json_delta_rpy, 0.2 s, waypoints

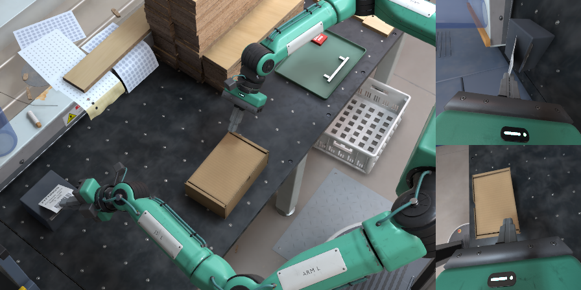R 604 78 991, 5 58 -81, 100 -9 0, 0. L 860 500 998, 83 32 -45, -50 7 -86, 0. Base. Camera 168 876 2308, 28 -46 -84, -87 -50 -2

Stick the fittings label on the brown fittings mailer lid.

{"right": {"position": {"x": -0.2, "y": 0.2, "z": -0.2}, "rotation": {"roll": -0.2, "pitch": 0.2, "yaw": 0.0}}, "left": {"position": {"x": -30.4, "y": 5.6, "z": 42.1}, "rotation": {"roll": 0.2, "pitch": -0.3, "yaw": 0.0}}, "base": {"forward": 0.0, "left": 0.8, "turn_left": 0.0}}
